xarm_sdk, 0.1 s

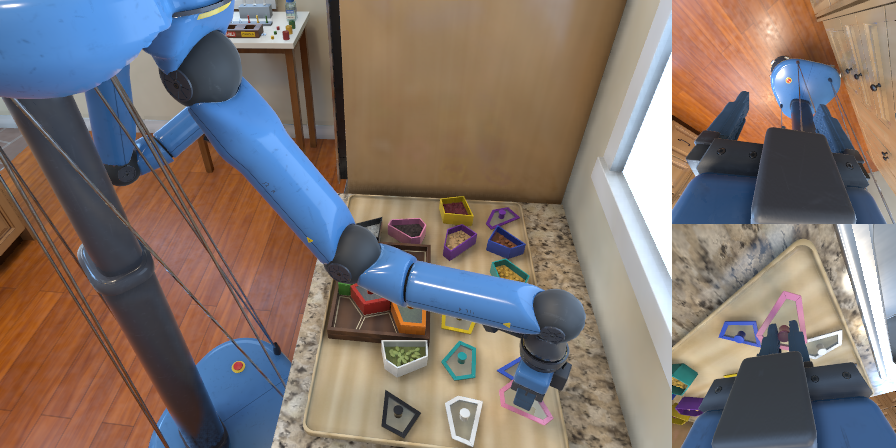R 327 -700 71, 0 0 -100, -94 -34 0, 16. L 300 215 87, 0 0 -100, 0 -100 0, 94. Base. Camera -165 -874 882, 42 61 -67, 79 -61 -5
right.set_servo_cartesian([326.7, -700.2, 71.1, -179.9, -0.3, -69.8])
right.set_gripper_position(147)
left.set_servo_cartesian([300.1, 214.8, 87.2, -179.9, 0.0, 0.0])
left.set_gripper_position(850)
base.move(0.0, 0.0, 0.0)

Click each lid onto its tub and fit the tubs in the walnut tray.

right.set_servo_cartesian([342.4, -652.6, 92.0, -180.2, 0.1, -49.2])
right.set_gripper_position(3)
left.set_servo_cartesian([300.2, 215.8, 86.9, -180.0, 0.0, 0.0])
base.move(0.0, -0.1, 0.0)
